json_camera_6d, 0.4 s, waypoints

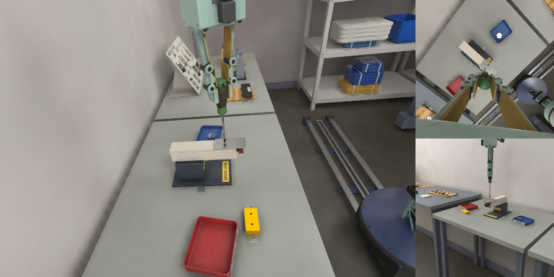R 33 -126 605, 11 81 58, 85 -38 36, 30. Camera 570, -11 -80 -58
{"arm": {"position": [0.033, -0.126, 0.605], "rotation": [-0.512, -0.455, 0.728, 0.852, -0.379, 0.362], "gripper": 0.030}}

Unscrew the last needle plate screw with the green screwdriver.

{"arm": {"position": [0.032, -0.126, 0.605], "rotation": [0.074, -0.591, 0.803, 0.991, -0.046, -0.125], "gripper": 0.022}}
